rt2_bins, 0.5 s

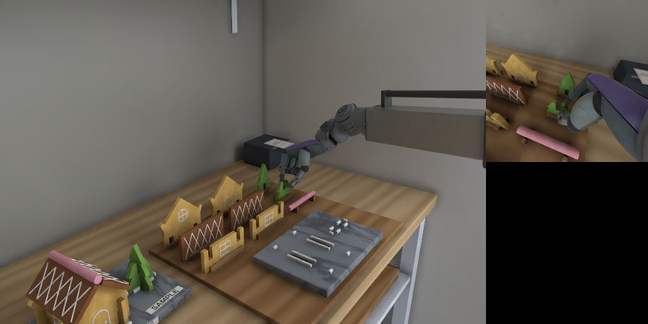R 828 -235 60, 1 54 -84, 100 -2 0, 3, tips 15 32 122, 16 63 122, 6 37 87, -9 31 78, -19 32 71. Base. Camera 297 599 506, 59 -72 -37, -78 -63 -2

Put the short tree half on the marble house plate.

0 128 128 125 128 128 128 254 128 132 128 128 128 128 128 128 128 128 128 128 128 128 128 128 128 128
